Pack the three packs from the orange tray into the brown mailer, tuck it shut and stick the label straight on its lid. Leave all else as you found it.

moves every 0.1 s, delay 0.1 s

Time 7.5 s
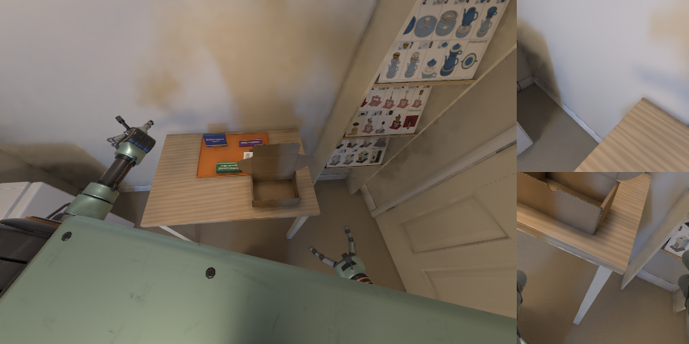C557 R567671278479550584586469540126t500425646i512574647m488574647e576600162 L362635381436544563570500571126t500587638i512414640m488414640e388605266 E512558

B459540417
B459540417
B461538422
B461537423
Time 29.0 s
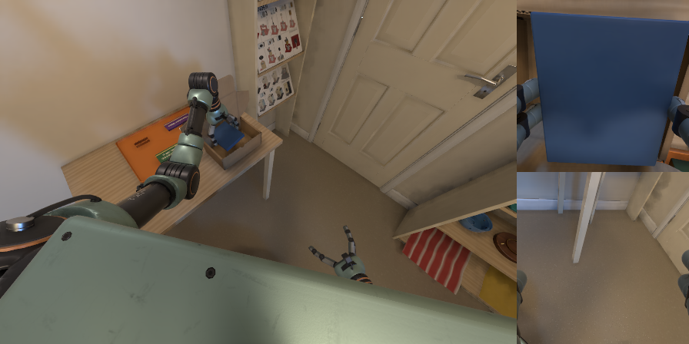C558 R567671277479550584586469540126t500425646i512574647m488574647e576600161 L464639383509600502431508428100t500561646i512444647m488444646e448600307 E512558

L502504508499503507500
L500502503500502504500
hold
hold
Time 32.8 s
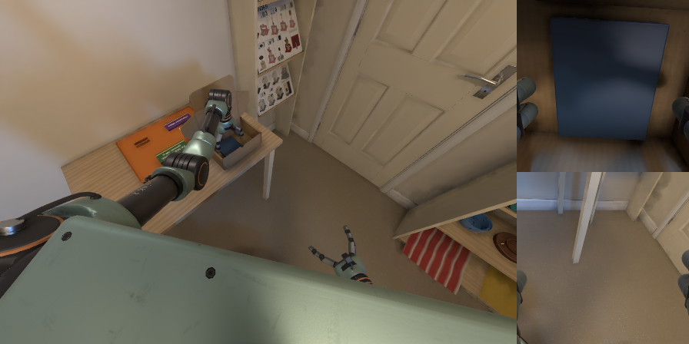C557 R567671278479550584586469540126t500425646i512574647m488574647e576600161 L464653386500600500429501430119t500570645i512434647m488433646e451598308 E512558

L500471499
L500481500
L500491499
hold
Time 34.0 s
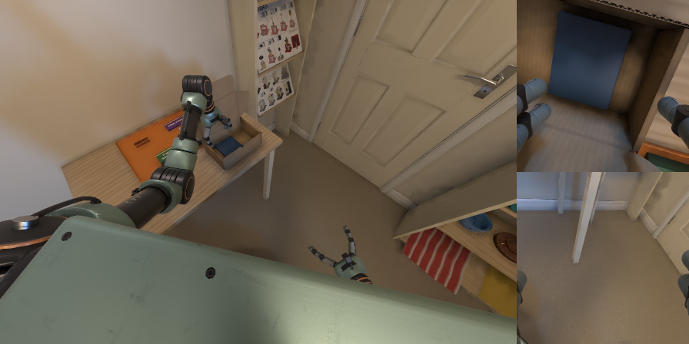C557 R567671277479550584586469540126t500425646i512574647m488574647e576600161 L453638375513599509450514415087t500554645i512450647m488451646e431611295 E512558

L468505459497486495500t500493500i500503500
L468507458495486497500t500501501i500503500m500504500
L468508460493486499500t500500501i500502500m500501500
L465510462491484500500t500501500m500501500
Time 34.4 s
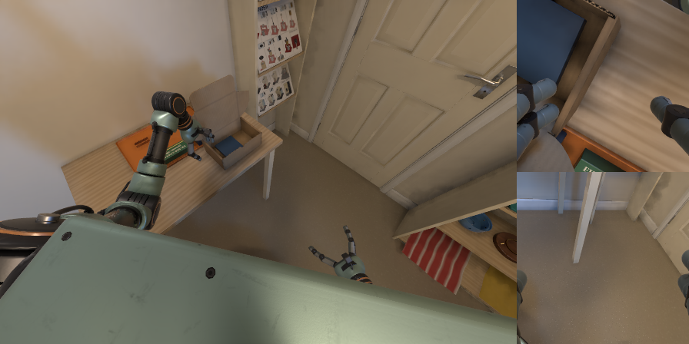C557 R567671278479550584586469540126t500425646i512574647m488574647e576600161 L439640357516598509470513405079t500551646i512454647m488455646e409613280 E512558

L462510468491483500500t500494500i500504500m500503500
L457510479491480500500t500496499i500499500m500499500
L454508492492477499500t500496500i500502500m500502500
L455505509495475498500t500499500i500498500m500498500
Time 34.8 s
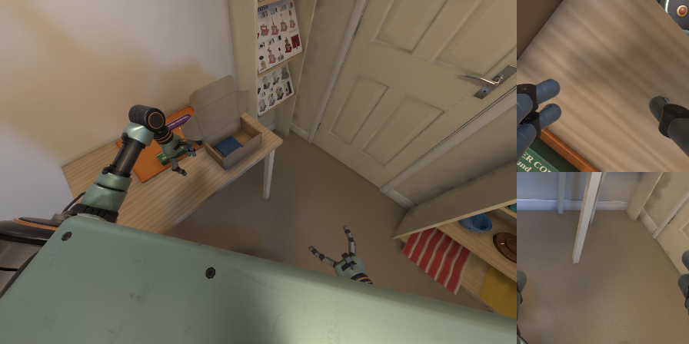C557 R567671278479550584586469540126t500425646i512574647m488574647e576600161 L422645346515599500498500400075t500547645i512456647m488456646e389603271 E512558

L457503522499474497500
L459501530502474495500
L462499534504474494500
L465497535505476494500
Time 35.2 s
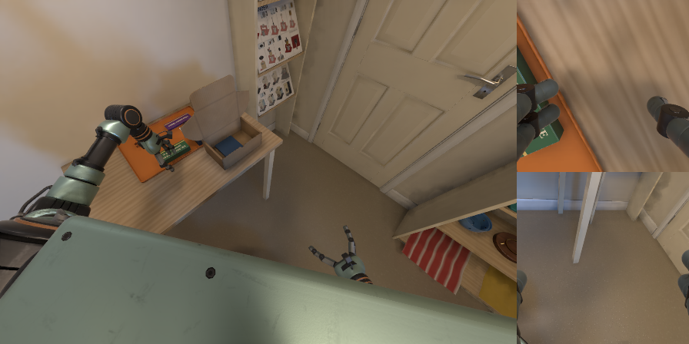C557 R567671278479550584586469540126t500425646i512574647m488574647e576600161 L403646355521598506536498407075t500547646i512455647m488455646e384595274 E512558

L469497532506478494500
L475497527506482495500
L482498520505487497500
L490498512503492498500
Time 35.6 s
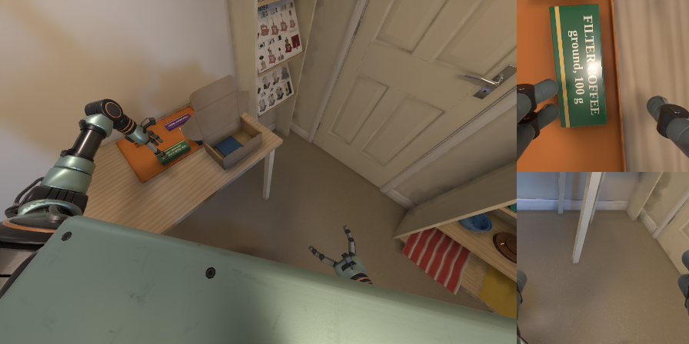C557 R567671278479550584586469540126t500425646i512574647m488574647e577600161 L391646369526595519562499422075t500547646i512455647m488455646e385593279 E512558

L495498507502495499500
L498498502
hold
hold
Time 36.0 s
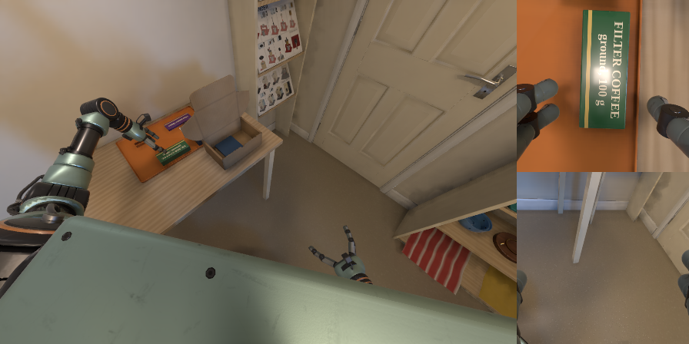C557 R567671278479550584586469540126t500425646i512574647m488574647e576600161 L388645372526594523567500426075t500547646i512455647m488455646e385593280 E512558

L501499499
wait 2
L502499499
hold
L502498499
hold
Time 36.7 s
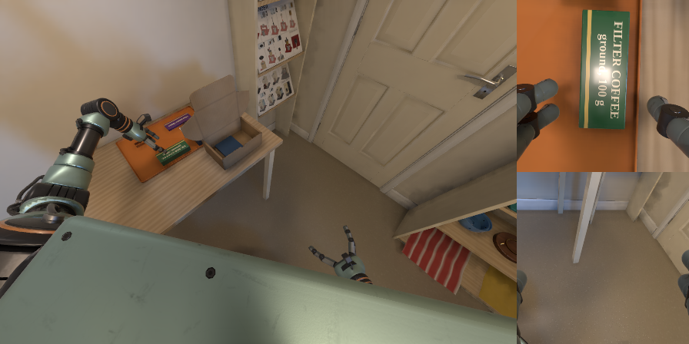C557 R567671278479550584586469540126t500425646i512574647m488574647e576600161 L389645372525594523567500426075t500547646i512455647m488455646e385593279 E512558

hold
hold
L501505500502500498500t500503500i500496500m500496500
L502512500504500495500
L502519500506499492500t500503500m500497500
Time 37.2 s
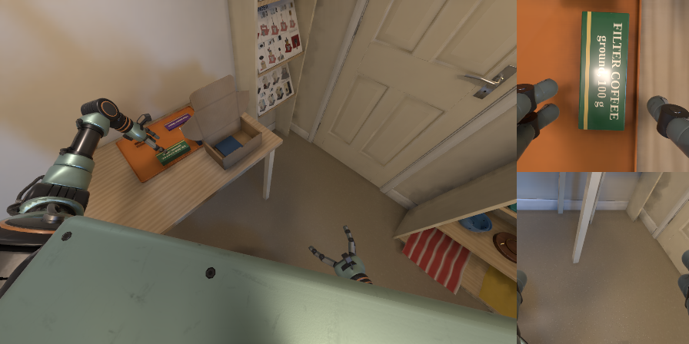C557 R567671278479550584586469540126t500425646i512574647m488574647e576600161 L389647372527593525567500426078t500548646i512453647m488453646e385594278 E512558

L503523501508499492500
L506525503507500494500
L508523505504500497500
L508519506
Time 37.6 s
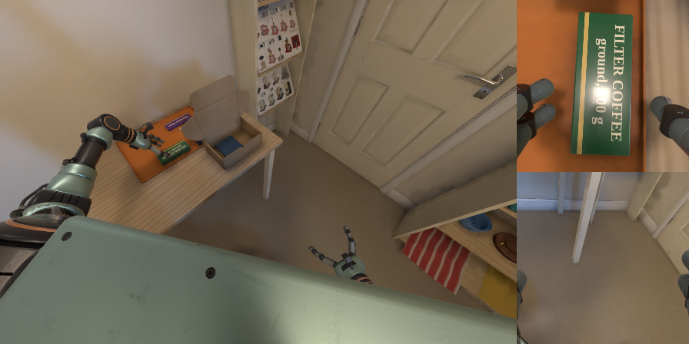C557 R567671278479550584586469540126t500425646i512574647m488574647e577600161 L391657373536587533567500426082t500550646i512451647m488451646e388598277 E512558

L508515506
L506511504500500500500
L504507502
L502503500
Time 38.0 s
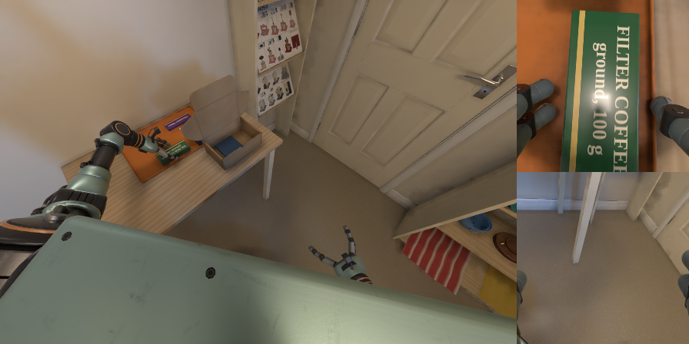C557 R567671278479550584586469540126t500425646i512574647m488574647e576600161 L394664376537586534567500426082t500550646i512451647m488451646e392600280 E512558

hold
hold
Lt500495500i500504500m500505500
Lt500494500i500505500
Li500505500m500505500
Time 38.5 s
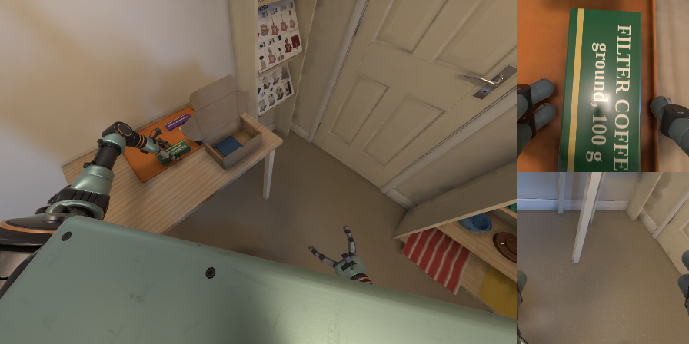C557 R567671278479550584586469540126t500425646i512574647m488574647e576600161 L394664376537587534568500426078t500548646i512453647m488453646e392600280 E512558

Li500505500m500505500
Lt500503500i500505500m500505500
Li500505500m500505500
Li500505500m500505500
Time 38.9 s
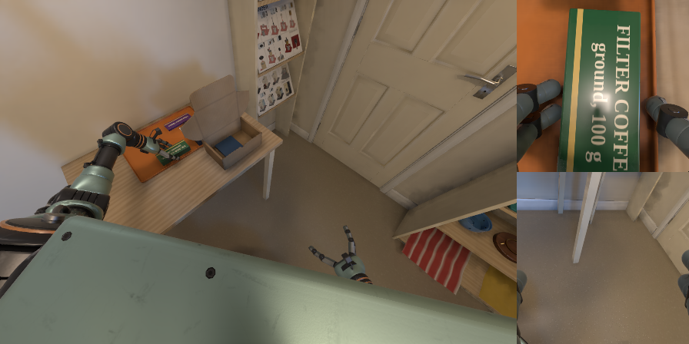C557 R567671278479550584586469540126t500425646i512574647m488574647e576600161 L394664376537587534568500426071t500546646i512458647m488459646e392600280 E512558

Li500505500m500505500
Li500505500m500505500
Li500505500m500501500
Li500505500m500499500
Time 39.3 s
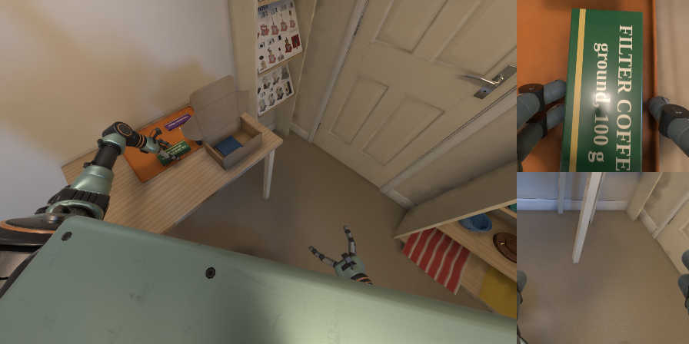C557 R567671278479550584586469540126t500425646i512574647m488574647e576600161 L394664376537587534568500426068t500548646i512464647m488464647e392600280 E512558

Lt500499500i500501500m500501500
Lt500495500i500503500m500504500
Lt500490499i500505499m500507499
L500497499t500488499i500508498m500509499
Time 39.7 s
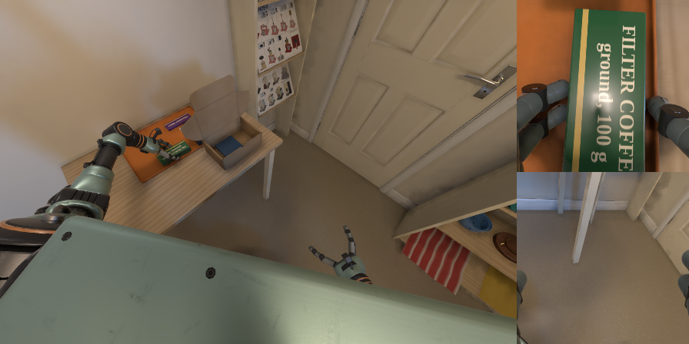C557 R567671278479550584586469540126t500425646i512574647m488574647e576600161 L394664376537587534568500426063t500546646i512466647m488466646e392600280 E512558

L500488499
L500478497499500500500
L504473484494503501500t500488499i500509499m500508499
L511473469489506502500m500509499
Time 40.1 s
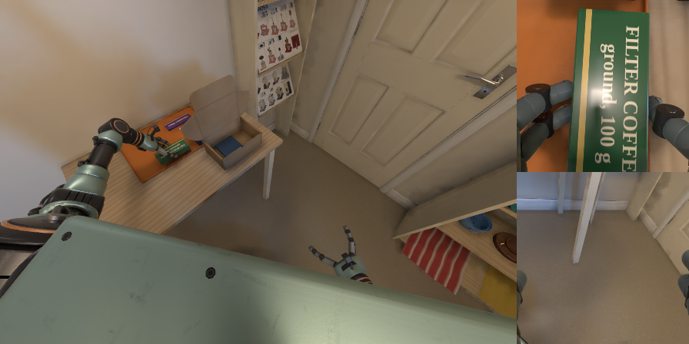C557 R567671278479550584586469540126t500425646i512574647m488574647e577600161 L395658373537588530566498425056t500542645i512469646m488469646e388598278 E512558

L518476460487507503500i500510499
L524480458486508504500
L530481459487509504500
L533480463489508503500
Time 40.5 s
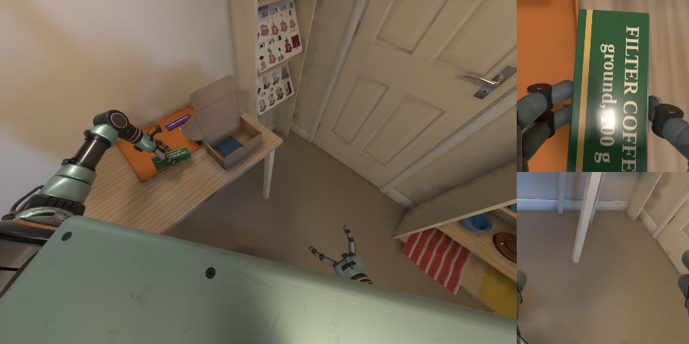C557 R567671278479550584586469540126t500425646i512574647m488574647e577600161 L405649356534594509558487420055t500542645i512470646m488470647e382595272 E512558

L538477470492507502500
L542473479495505501500
L545472488498504499500
L547474497501502498500
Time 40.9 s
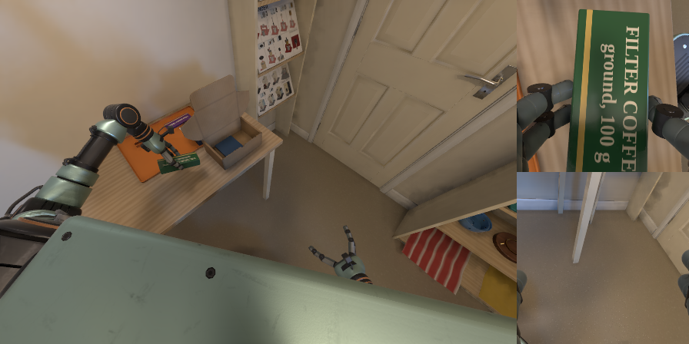C557 R567671278479550584586469540126t500425646i512574647m488574647e577600161 L422639346532595499552482416055t500542645i512470646m488470647e384596271 E512558

L547478507504500497500
L546482516507498495500
L543490525508495494500
L540498531507493494500
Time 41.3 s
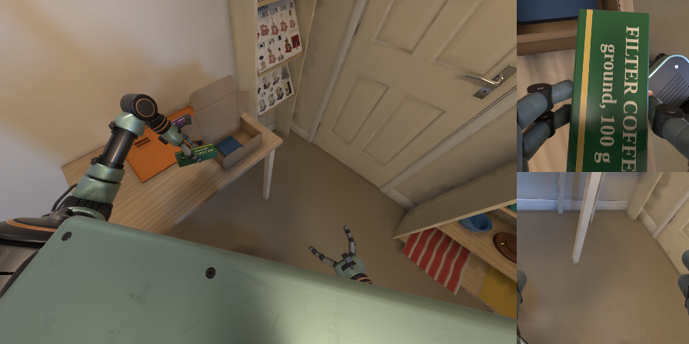C557 R567671278479550584586469540126t500425646i512574647m488574647e576600161 L442632354538592509554486417055t500542645i512470647m488470647e397607278 E512558

L537503535507493495500
L535505538508492496500
L532507540508492498500
L529508541508492500500
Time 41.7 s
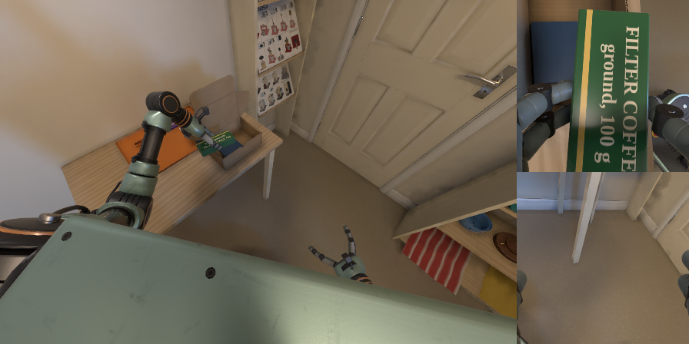C557 R567671278479550584586469540126t500425646i512574647m488574647e576600161 L457634370541588522562491422055t500542645i512470647m488470647e418614286 E512558

L524508540507492501500
L520507537507493502500
L513504525505495502500
L508502514504497501500
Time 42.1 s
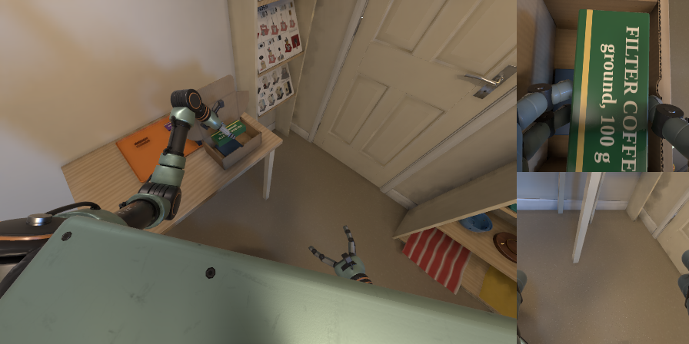C557 R567671277479550584586469540126t500425646i512574647m488574647e576600161 L465637386537587533569498428055t500542645i512470647m488470647e432613292 E512558

L503501506
hold
hold
hold
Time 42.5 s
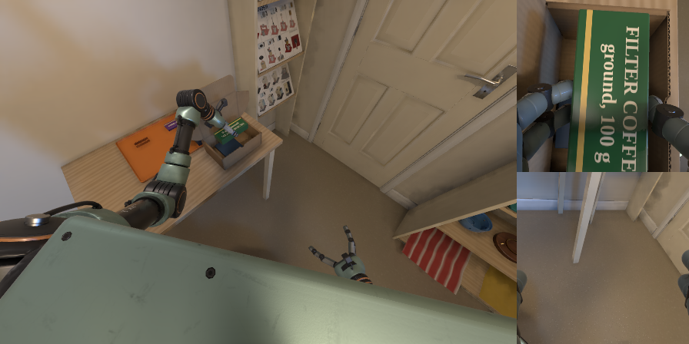C557 R567671278479550584586469540126t500425646i512574647m488574647e576600161 L467638388536586535570500429055t500542645i512470647m488470647e434613293 E512558

hold
hold
L498499499
L497499499
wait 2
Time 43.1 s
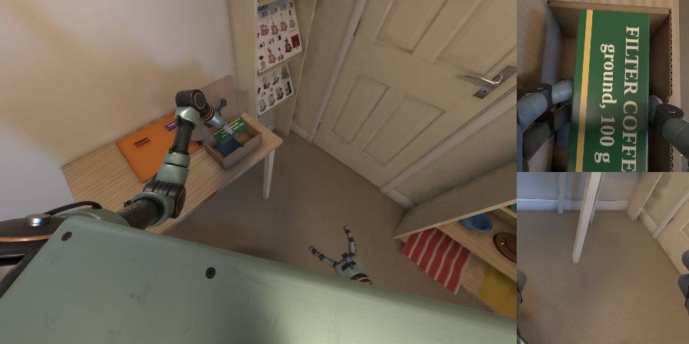C557 R567671278479550584586469540126t500425646i512574647m488574647e576600161 L466638388536586535570500429055t500542645i512470647m488470647e433613293 E512558

hold
L501508499
L501519500
L501526500
L500527500
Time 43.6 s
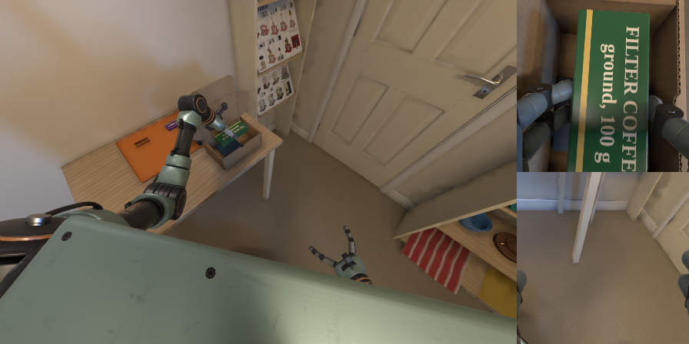C557 R567671278479550584586469540126t500425646i512574647m488574647e576600161 L466645388536586535570500429055t500542645i512470647m488470647e434614291 E512558

L500528499
L500526498
L500521498
L500514499
